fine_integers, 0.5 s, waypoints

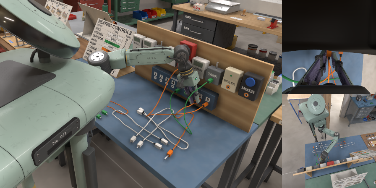R 755 -296 935, 13 -39 -91, -30 -89 34, 14. Base. Camera -258 -466 1558, 78 35 -52, 44 -90 5
75537,-29622,93512,27269,-3804,2590,1367,0,0,0

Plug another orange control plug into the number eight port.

76706,-30005,93313,27225,-3776,2719,11,15,-16,0
